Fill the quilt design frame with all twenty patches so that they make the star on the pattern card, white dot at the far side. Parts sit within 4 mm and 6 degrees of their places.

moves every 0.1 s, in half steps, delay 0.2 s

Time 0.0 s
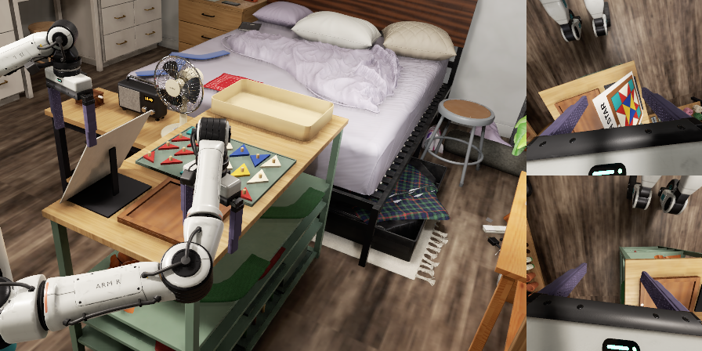C532 R488684477500600500420500560128e484648409 L392662545500600500420500560128e326628531

hold
R494500506 L500498500
R483500516e495484511 L500494500
R465500535e489466519 L500488500
R444500555e481456535 L500480500e502480489
R429500567e472452551 L500474500e501470487
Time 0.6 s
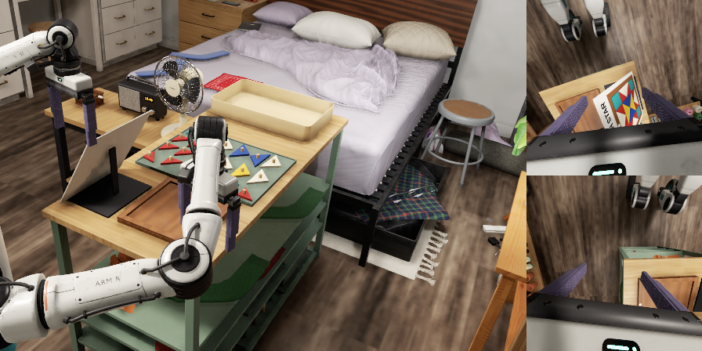C532 R485684480500600500420500560128e484647410 L392661545500600500420500560128e326627531

R423498573e465460561 L500472500e502470485
R422498574e460478569 L500472500e505474484
R421500576e455490574 L500472500e505474484
R425500574e451492573 L500472500e505474484
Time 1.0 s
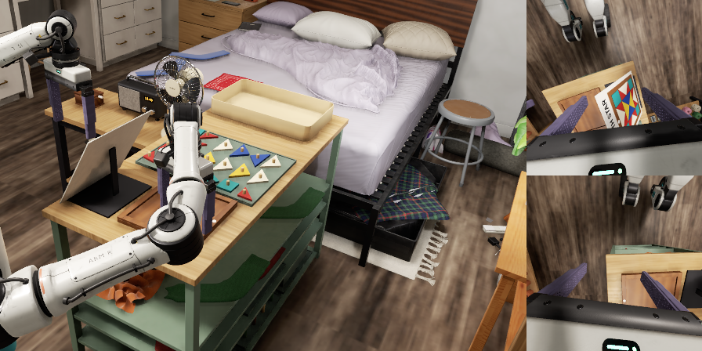C532 R470684494500600499420500560128e478637421 L392656545500600500420500560128e326622528

R427500570 L500474500e506474483
R443502556 L500480500e504480486
R461502537 L500486500e503488490
R481500519 L500492500e501494494
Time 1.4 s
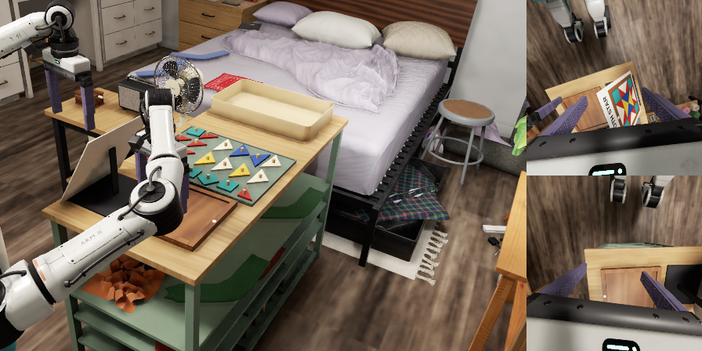C532 R453684510500600499420500560128e467636437 L392650545500600500420500560128e328616525

R493500508
hold
hold
hold
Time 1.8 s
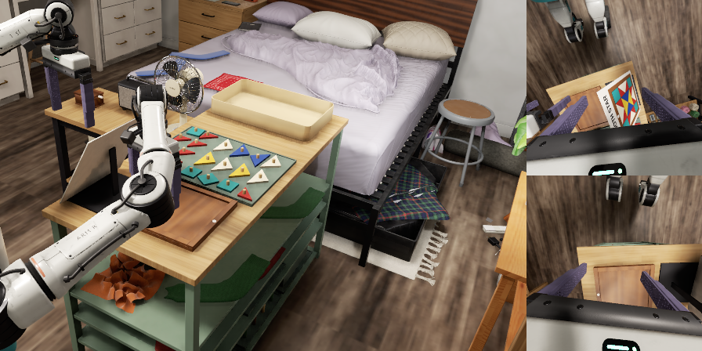C532 R450684514500600500420500560128e462635442 L392648546500600500420500560128e328615523

B501500498
L500500500 B502500492
B504500485
B507500477
R501500498 B509500470
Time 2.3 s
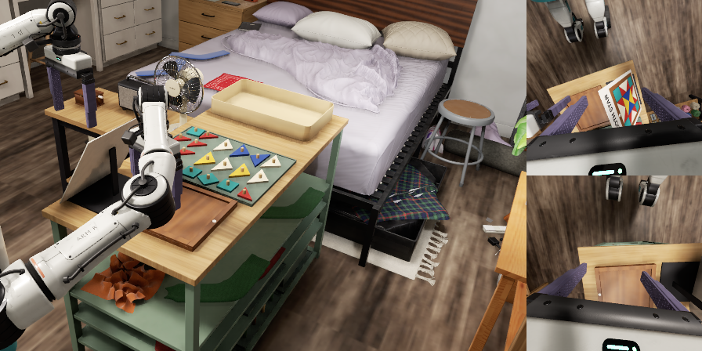C532 R451684513500600500421500561128e462635441 L394648545500600500421500561128e329615524

L503500499 B511500463
B513499456
R503500499 B515499449
B516499444
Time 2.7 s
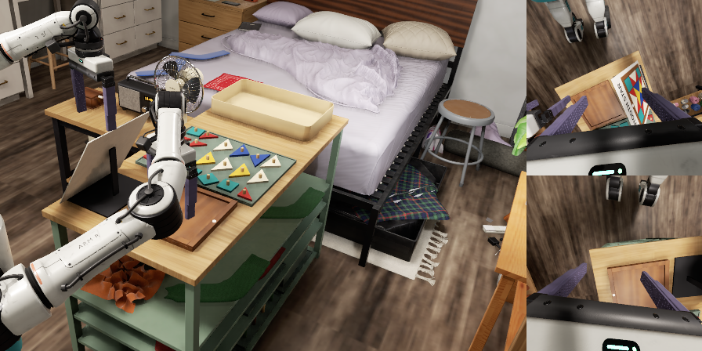C532 R463684506500600500427500569128e467635434 L409648544500600500427500568128e342615529

B518499439
B519499434
R501500498 L503500499 B520499429
B522498425
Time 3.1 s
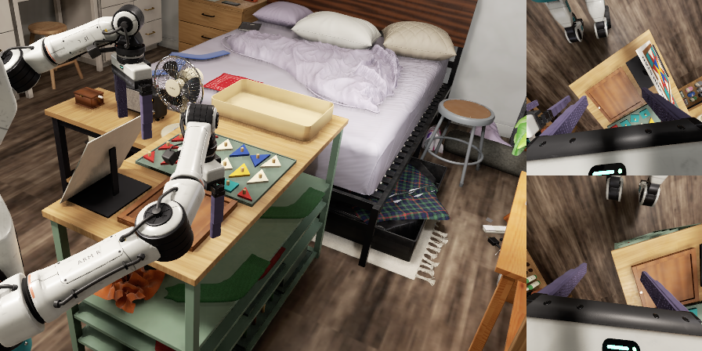C532 R483684490500600500441500580128e473635420 L436648538500600500440500580128e366615534

L501500498 B523498422
B523498420
B523498419
B524498418
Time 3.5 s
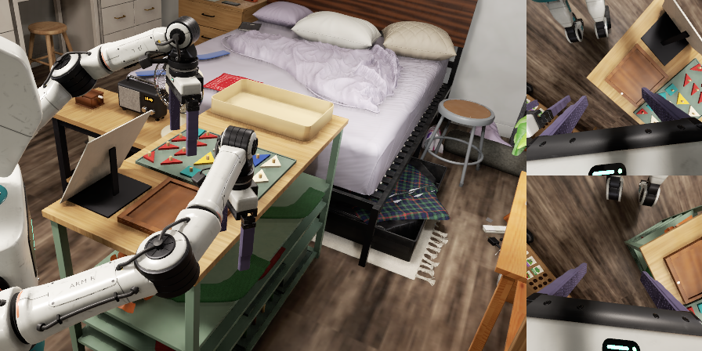C532 R504684465500600500461500592128e478635400 L470648522500600500461500592128e399615535

B524499418
B524499418
B523498419
B523498421
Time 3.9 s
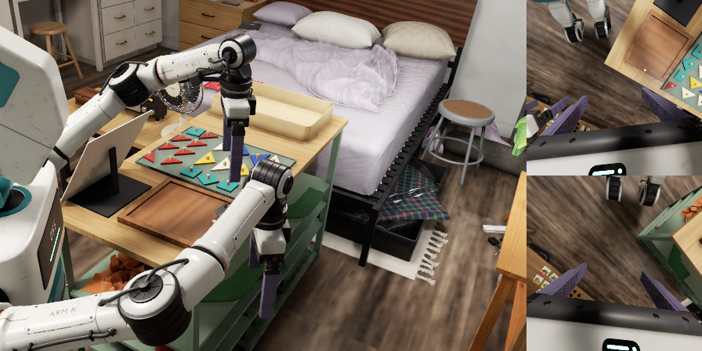C532 R519684434500600500485500599128e478635377 L500648498500600500485500599128e435615528

B522498423
B521499426
B520499431
B519499436
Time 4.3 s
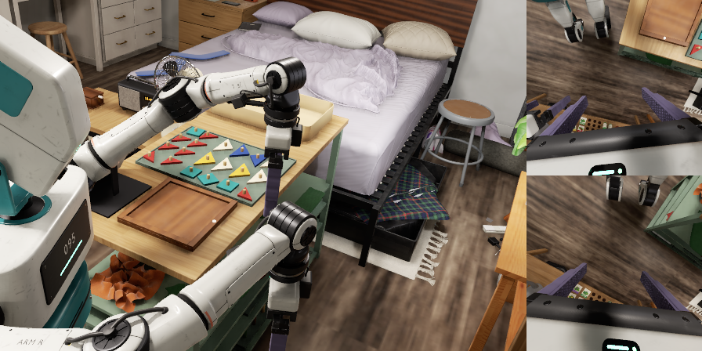C532 R525684401500600500509500600128e472635356 L523648467500600500509500600128e467615512

B518499440
B516499445
L499500502 B514499452
R499500502 B512500459
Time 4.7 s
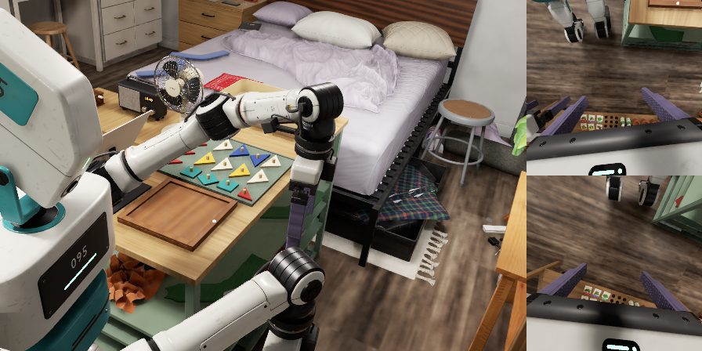C532 R525684374500600500528500596128e463635339 L535648440500600500528500596128e490615494

R501500503 B510500465
B508500472
B506500479
L501500503 B504500487
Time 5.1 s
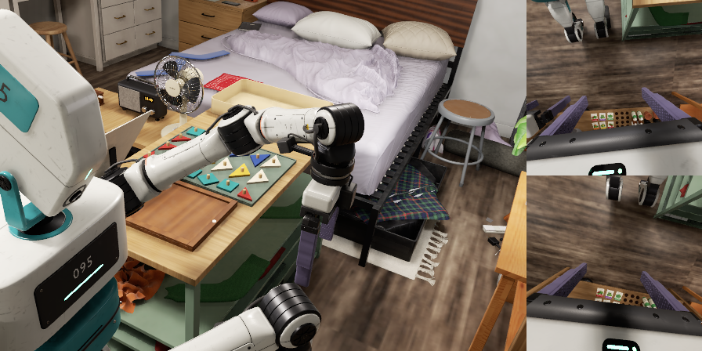C532 R522684358500600500540500592128e456635330 L540648422500600500539500592128e503615480

R501500503 B501500494
hold
hold
hold
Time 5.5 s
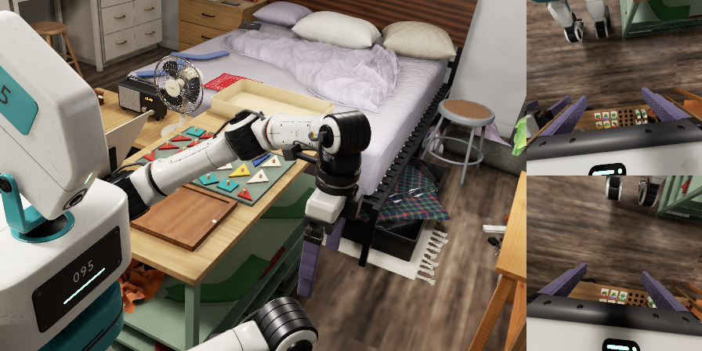C532 R521684354500600500543500590128e453635327 L541648417500600500543500591128e507615475

hold
B502500502
B508500507
B517500516
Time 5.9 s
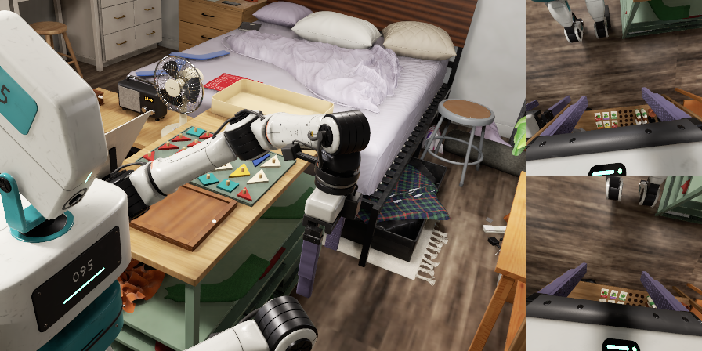C532 R521684354500600500543500590128e453635328 L541648417500600500542500591128e507615475

B527501525
L503502502 B536501533
R503502502 B544502541
B551502548
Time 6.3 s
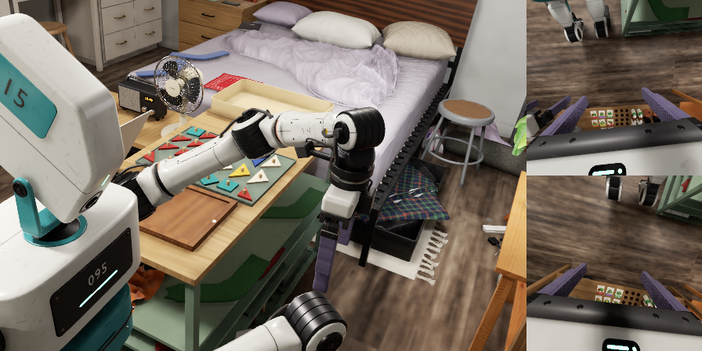C532 R533684357500600500537500593128e464635327 L549648422500600500537500593128e511615477

B557503553
B561503558
B565504561
B567504563
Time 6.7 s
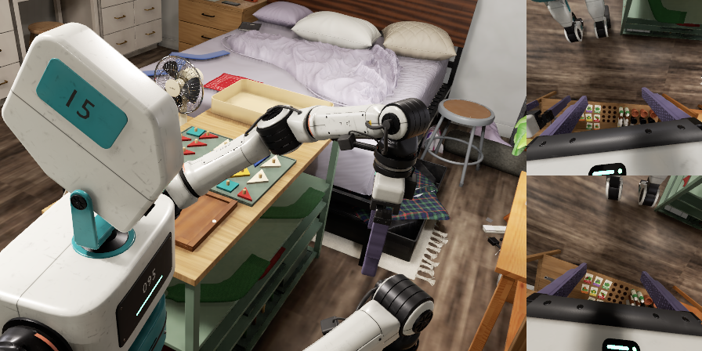C532 R564684369500600500523500597128e498635329 L570648435500600500523500597128e523615484

B568504564
L499500502 B567504564
R499498502 B565504562
L499500502 B562503559
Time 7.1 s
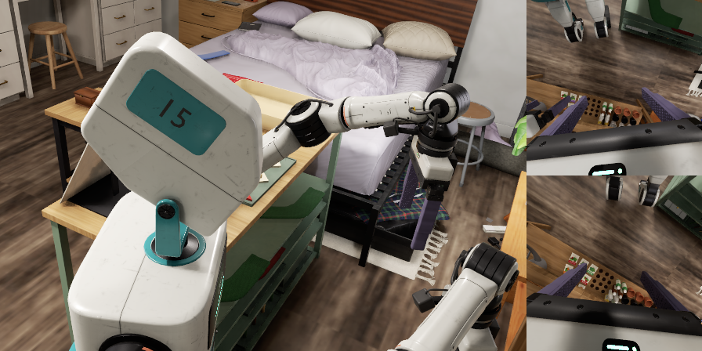C532 R601684391500600500504500600128e543635339 L594648457500600500503500600128e538615495

B558503555
B552503549
B545502542
B537501535
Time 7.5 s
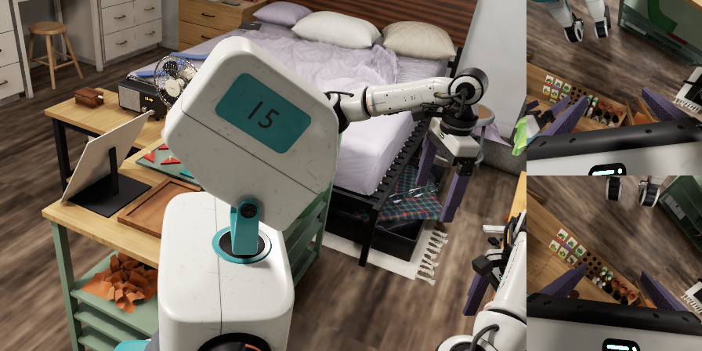C532 R629684417499600500486500599128e583635356 L611648481500600500486500599128e549615509

R499500497 L499498497 B529500528
B520500519
B511500510
R498498496 L499498497
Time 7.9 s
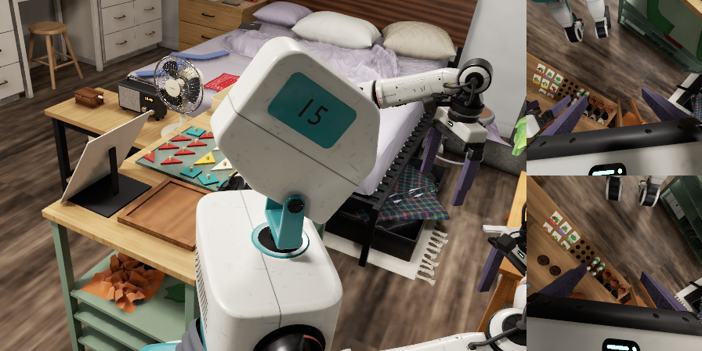C532 R643684434500600500476500597128e606635370 L619648495500600500476500597128e555615518

hold
hold
hold
hold
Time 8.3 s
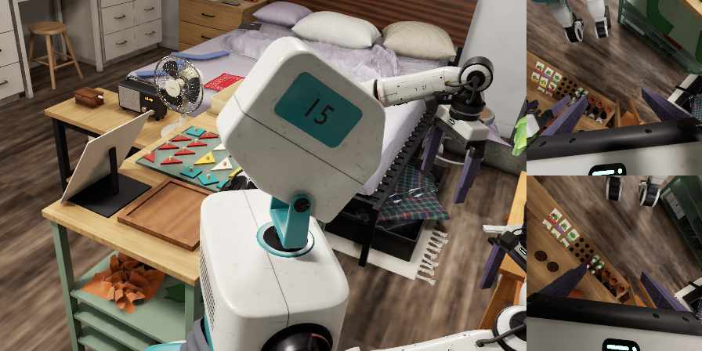C532 R644684435500600500475500597128e609635372 L619648496500600500475500597128e556615519

hold
hold
B502500504
B509500514
B520501529
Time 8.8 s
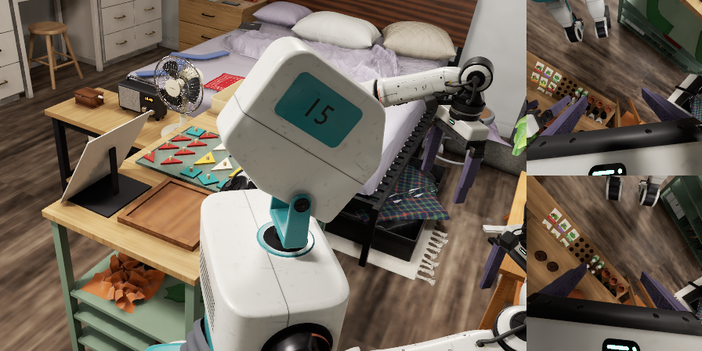C532 R644684435500600500475500597128e609635372 L620648497500600500475500597128e556615519

R502502504 L502502504 B531501544
B538502556
B543502565
R499500502 L499500502 B547503569
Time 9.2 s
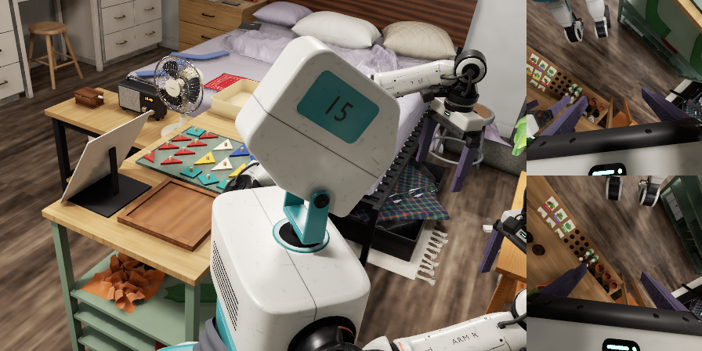C532 R652684452500600500465500594128e620635382 L620648511500600500465500594128e555615525

L499502502 B547503570
B545503567
B541502561
B534502551
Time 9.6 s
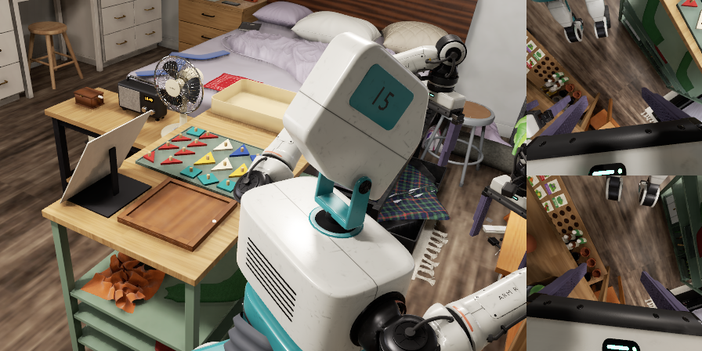C532 R660684489500600500446500584128e644635413 L618649539500600500446500584128e551615539

B525501539
L499498497 B515501524
R499498497 B507500510
R500498496 L502498497 B505500503
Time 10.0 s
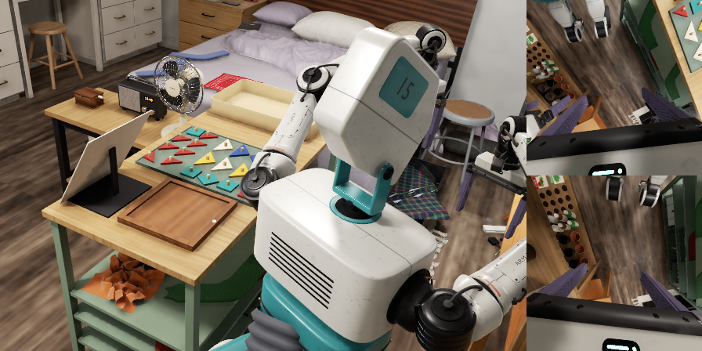C532 R662684514500600499435500576128e657635440 L612649558500600500435500576128e546615550

B511500506
B520500512
B529500518
B536501522
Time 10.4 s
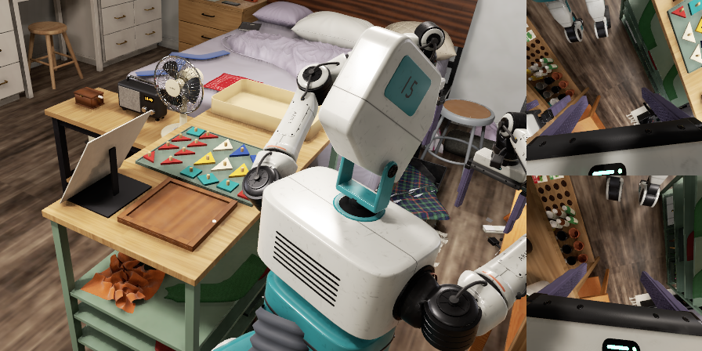C532 R663684518500600500433500574128e660635445 L612648561500600500433500574128e546615552

L500500500 B543501526
R501502503 B549501530
R501502503 L499502502 B554502534
B559502536
